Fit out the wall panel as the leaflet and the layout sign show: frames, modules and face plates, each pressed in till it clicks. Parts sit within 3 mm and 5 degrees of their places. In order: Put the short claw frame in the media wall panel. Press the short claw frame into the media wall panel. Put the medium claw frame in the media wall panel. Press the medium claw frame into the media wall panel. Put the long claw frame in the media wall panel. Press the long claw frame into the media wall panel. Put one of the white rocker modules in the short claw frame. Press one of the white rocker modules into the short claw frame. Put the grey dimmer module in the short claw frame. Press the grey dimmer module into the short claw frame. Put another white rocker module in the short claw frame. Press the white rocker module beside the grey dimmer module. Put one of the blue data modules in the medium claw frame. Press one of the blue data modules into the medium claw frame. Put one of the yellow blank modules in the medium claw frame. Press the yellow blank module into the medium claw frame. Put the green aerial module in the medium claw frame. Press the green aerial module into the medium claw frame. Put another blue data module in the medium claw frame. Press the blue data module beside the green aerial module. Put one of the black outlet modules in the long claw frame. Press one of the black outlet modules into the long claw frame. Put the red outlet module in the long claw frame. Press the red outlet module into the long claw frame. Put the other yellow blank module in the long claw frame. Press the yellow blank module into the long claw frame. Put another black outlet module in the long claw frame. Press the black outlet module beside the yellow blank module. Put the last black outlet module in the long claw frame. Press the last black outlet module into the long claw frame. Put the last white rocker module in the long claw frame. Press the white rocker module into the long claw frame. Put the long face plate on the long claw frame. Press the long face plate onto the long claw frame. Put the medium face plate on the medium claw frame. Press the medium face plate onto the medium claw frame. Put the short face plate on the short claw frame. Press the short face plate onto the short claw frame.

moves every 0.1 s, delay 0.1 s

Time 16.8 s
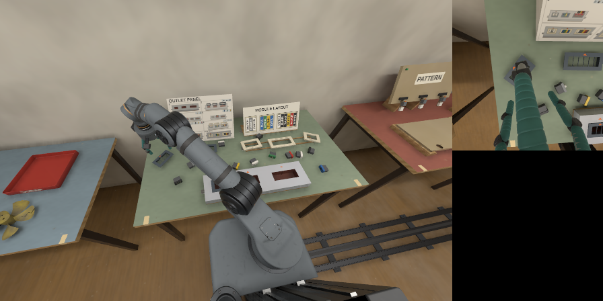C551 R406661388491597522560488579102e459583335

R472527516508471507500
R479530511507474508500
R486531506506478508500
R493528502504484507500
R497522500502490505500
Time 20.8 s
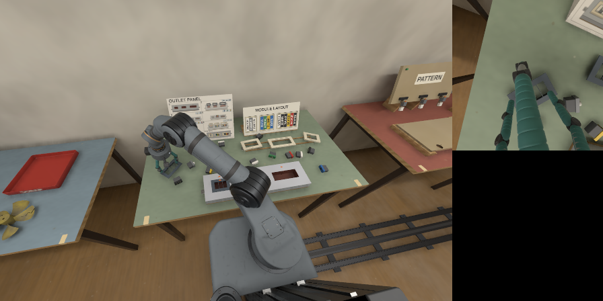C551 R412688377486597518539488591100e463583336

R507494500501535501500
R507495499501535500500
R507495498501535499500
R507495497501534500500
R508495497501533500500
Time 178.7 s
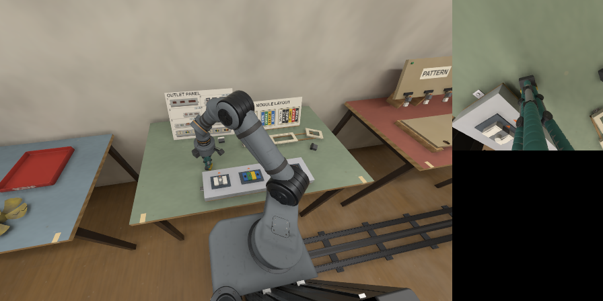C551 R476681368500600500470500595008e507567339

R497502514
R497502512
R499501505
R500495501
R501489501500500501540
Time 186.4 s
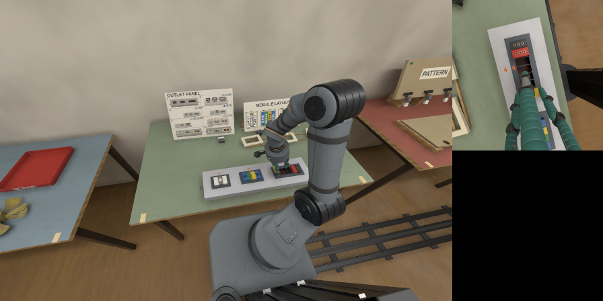C551 R570666352533594505560483421052e557547318

R534494506
R541497506501500499500
R537501506
R527502505
R513502503
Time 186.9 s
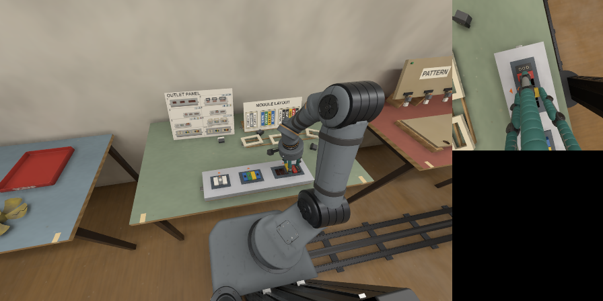C551 R587665354534594505559483421052e566547317

R503500500500500499500
hold
R499500500
hold
R500500501500500499500
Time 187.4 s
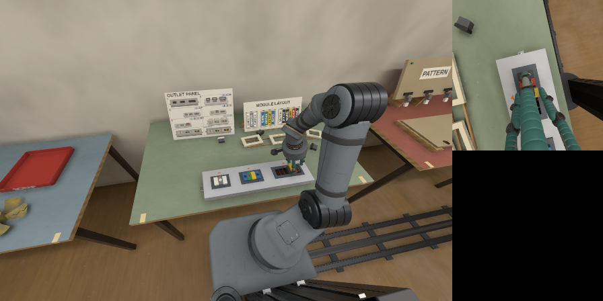C551 R591665354535593505559482421052e568548317

R500500501500500498500
R499502501500500498500
R499504501
R499505500
R500505499
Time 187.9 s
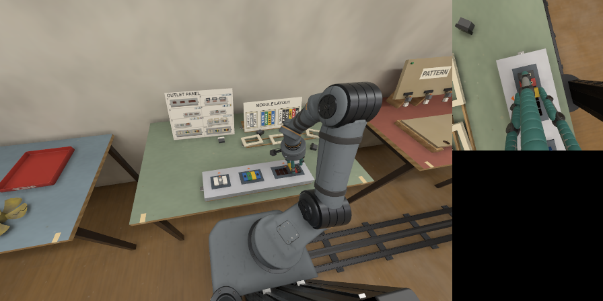C551 R591666355537593505559480421052e567549318

R499506499
R499507500
R499506500
R499506500
R499505500
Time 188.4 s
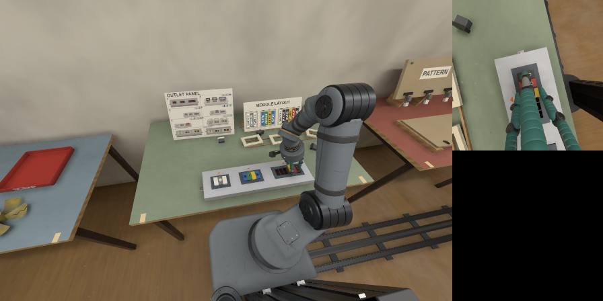C551 R591669355538592505559480421052e566550320

R499503500
hold
hold
R499500500500500500510
R499500500500500500508
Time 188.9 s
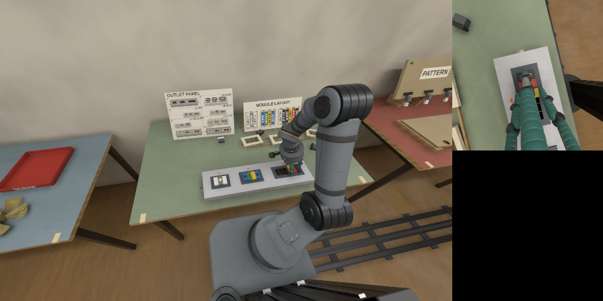C551 R591671355538593505559481421052e566551321

hold
hold
hold
R500496500
R500491500500500500466
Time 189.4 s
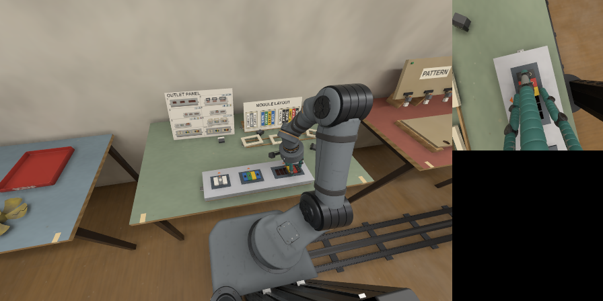C551 R590671355538593505559481421060e566551322

R500491500
hold
hold
hold
hold
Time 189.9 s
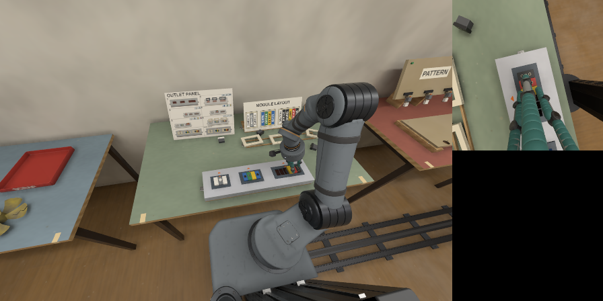C551 R590668355538593505559481421032e566550320

hold
R500504500
R500508500
R500511500
R501512500
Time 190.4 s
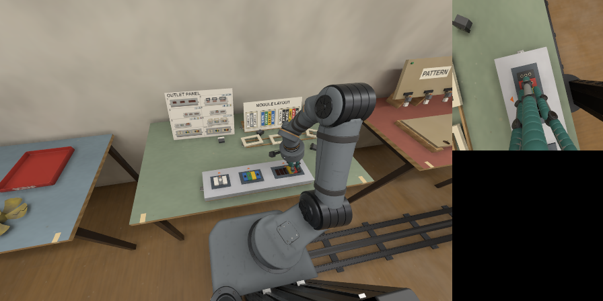C551 R590669355538592505558480421026e566550321

R502513500500500501500
hold
hold
R502501501
R502490501
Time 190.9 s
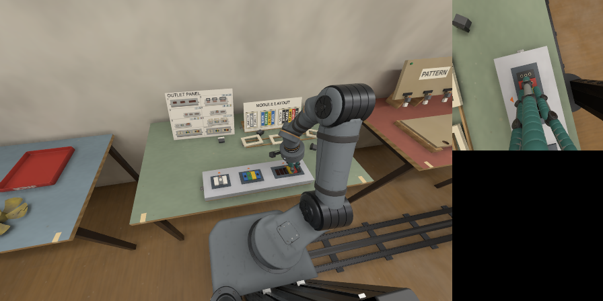C550 R591670356537593506559482421026e567551322

R501481500500500499500
R500478498
R499486499
R500496501
hold
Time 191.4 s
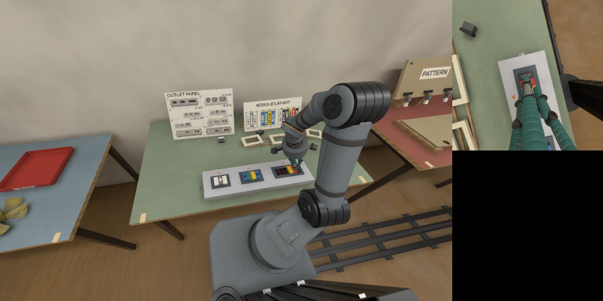C551 R591662355537593506559481421026e567547315

hold
B500499500
B500491500
B500476500
B500460500
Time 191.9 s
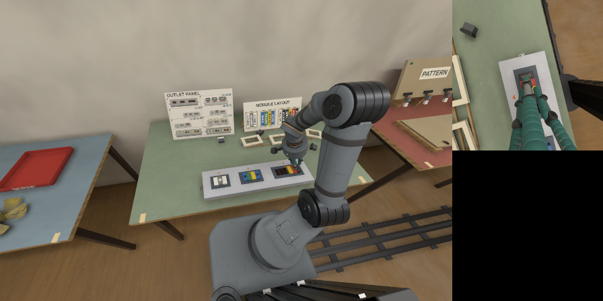C551 R591662355538592506558481421026e568547315

B500451500
B500450499
B500456499
B500468500
B500485500
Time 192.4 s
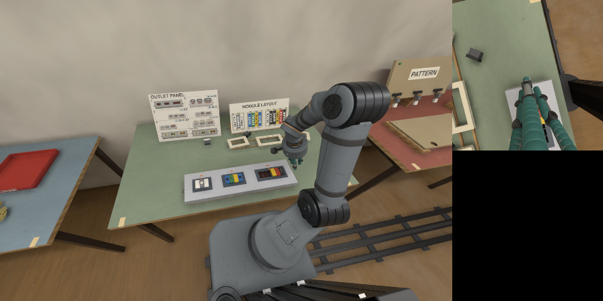C551 R591662355537593505558481421026e566547315

hold
hold
hold
hold
hold
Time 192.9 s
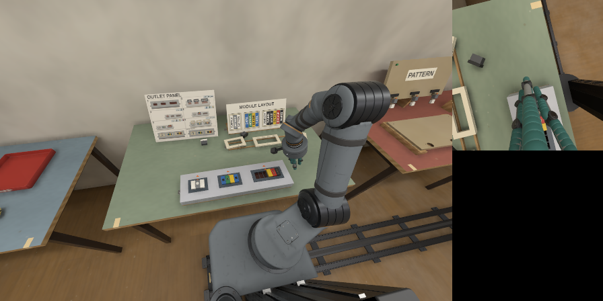C551 R591662355537593506558481421026e567547315

hold
hold
hold
R505500511500503501500
R510500523500506501540
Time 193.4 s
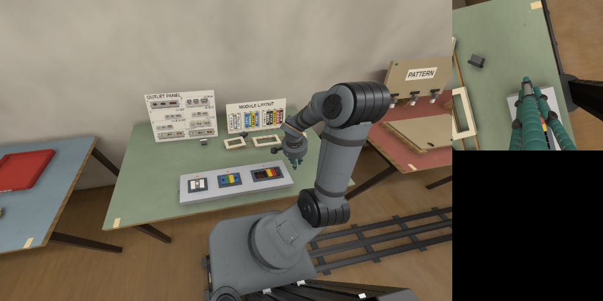C551 R591662355537593506558481421026e567547315

R514501535500511502540
R517501543500515503540
R519500547500518503539
R520500548501520503500
R520501549501520503500
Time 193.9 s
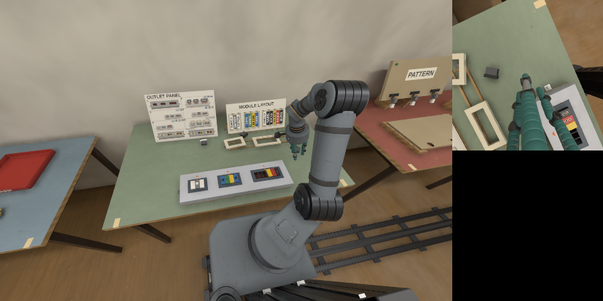C551 R599662374533594496540483410046e571554332

R521502548502519503500
R521509544502518502500
R520516537502515501500
R515521523502510501500
R509520508502505500500
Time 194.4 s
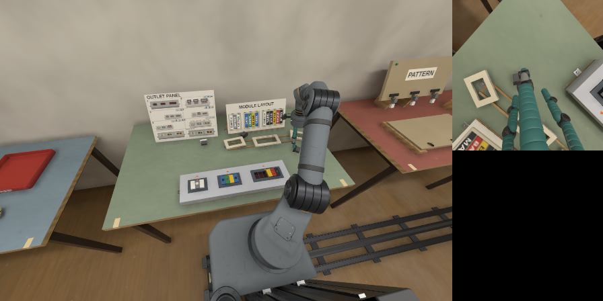C551 R610666397523596487507485401069e577574354

R505512501502502499500
hold
hold
hold
R503511500
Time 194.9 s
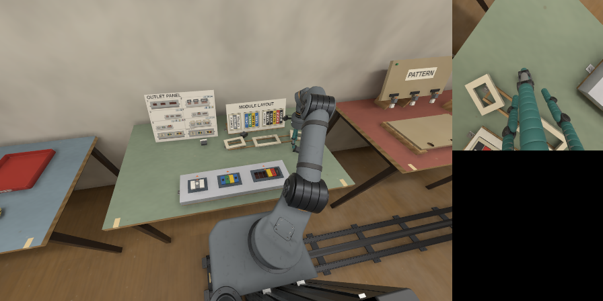C551 R613672400523597488502487401069e579578356

R507522500
R508526500
R507522499501499500500
R504513499
hold
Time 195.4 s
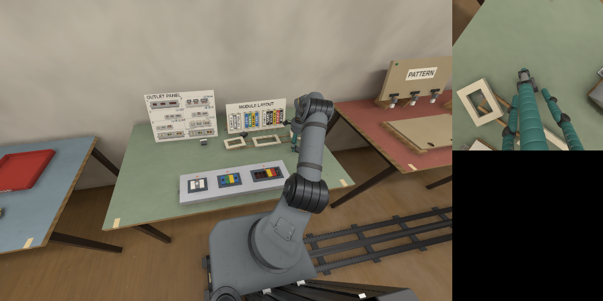C551 R616682399523597488503487401069e582584358

hold
R500500500500500500482
hold
hold
hold
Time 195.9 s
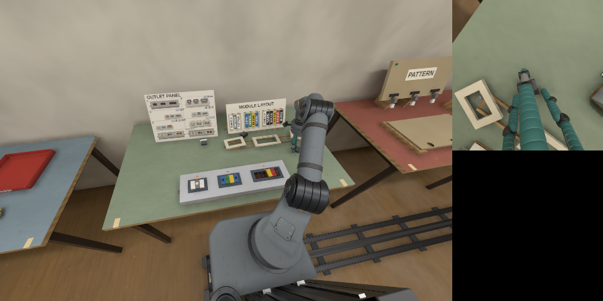C551 R616683399523597488503487401064e582584358

hold
hold
hold
hold
R499486500
R497472498500499500500
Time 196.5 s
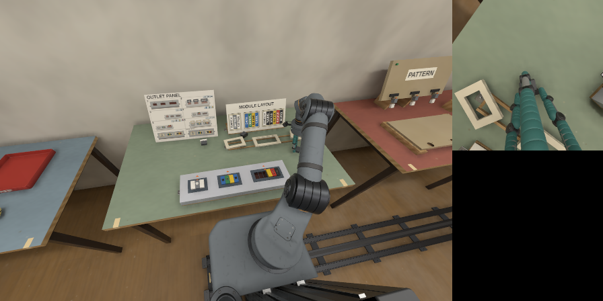C551 R616682399523597488503487401053e582584358

R488461492500496500500
R477458484499493500500
R464466476499492500500e481461471
R454478470499491500500
R450489466499490500500
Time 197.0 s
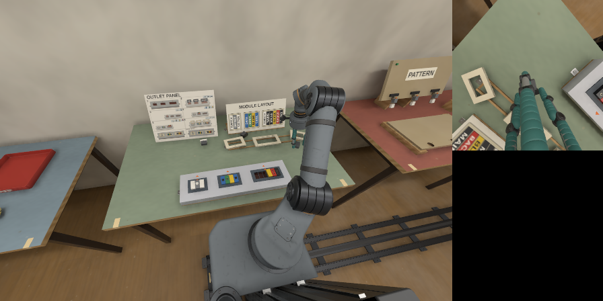C551 R604663391524597491514488402053e576567348

R448496466499490500500
R447499466499489501500
R447500466499488501500
R448501466499489501500
R447501466499489501500
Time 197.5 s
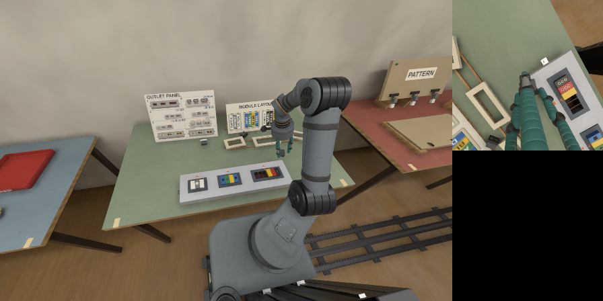C551 R575661374526596497534488407053e562552332

R446501466498489501500
R447500466498489500500
R447500466499489500500
R447501466499490501500
R449503467499492501500
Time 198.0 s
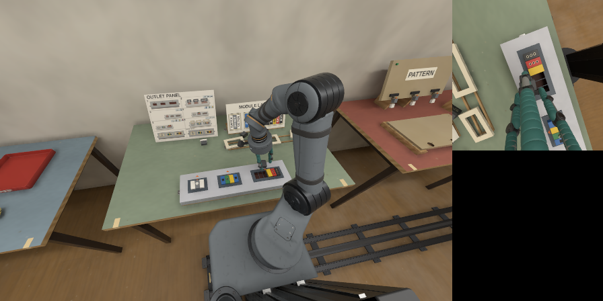C551 R546661356527596502553487416053e548546321

R454507471499493501500e476502492
R468514480499495501500
R484519489
R494513497498499501500
R497505500499499501500
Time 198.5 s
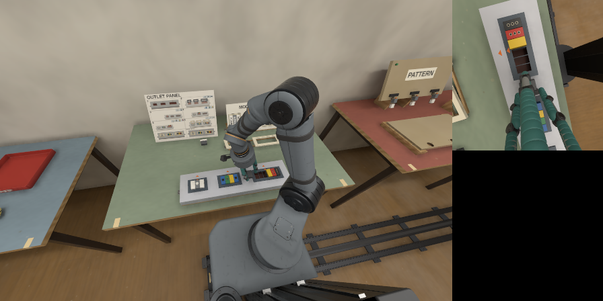C551 R529667345527596504560487421053e535547318

hold
R500500499
R501501500
R502507501
R504512501
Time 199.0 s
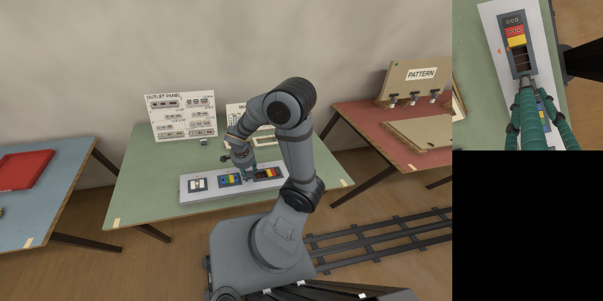C551 R529668345526597504561487422053e535548319

R506509501
R508502501
R508497501500500499500
R510492502500500497500
R513491502
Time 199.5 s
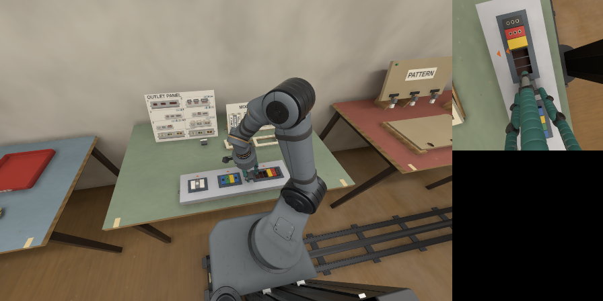C551 R532670345526596504561487422053e535549321

R515493502501501496500
R516495503501501496500
R516498503500500495500
R515502503500500495500
R513504502501500496500
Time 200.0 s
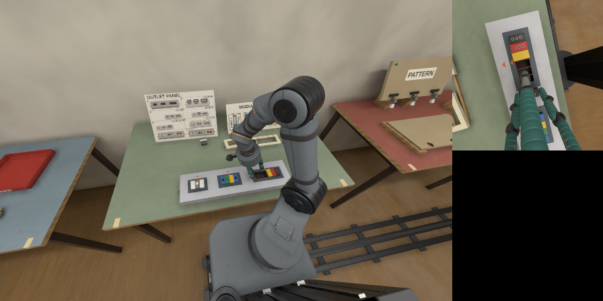C551 R538666347531595504560484422053e538547319

R508504501
hold
hold
R509499502500500500494
R517495503499500501500
